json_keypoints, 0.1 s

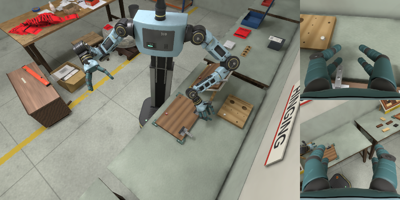R 467 -258 415, 58 63 -51, 62 -75 -22, 112, tips 19 -66 131, 19 66 131, -19 66 131, -19 -66 131. L 354 420 84, 28 71 -64, 93 -36 0, 40, tips 19 28 131, 19 -28 131, -19 -28 131, -19 29 132. Base. Camera 983 154 1067, -56 -15 -81, -21 98 -3
{"right": {"points": [396.8, -333.5, 476.2, 425.6, -208.3, 429.1, 507.7, -307.2, 400.5], "thumb": [18.6, -65.8, 131.2], "index": [18.6, 65.7, 131.2], "middle": [-18.6, 65.7, 131.2], "ring": [-18.6, -65.7, 131.2]}, "left": {"points": [320.6, 334.5, 161.1, 382.1, 409.0, 83.8, 326.2, 430.9, 83.7], "thumb": [18.6, 28.2, 131.1], "index": [18.6, -28.1, 131.3], "middle": [-18.6, -27.9, 131.2], "ring": [-18.6, 28.8, 131.6]}, "base": [0.0, 0.0, 0.000]}

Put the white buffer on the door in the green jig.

{"right": {"points": [396.7, -333.4, 476.2, 425.6, -208.1, 429.1, 507.6, -307.1, 400.4]}, "left": {"points": [304.8, 406.1, 161.4, 350.2, 491.3, 84.1, 290.9, 501.6, 84.0], "thumb": [18.6, 28.4, 131.1], "index": [18.6, -28.0, 131.2], "middle": [-18.6, -28.0, 131.2], "ring": [-18.6, 29.3, 131.3]}, "base": [0.1, -0.1, 0.000]}
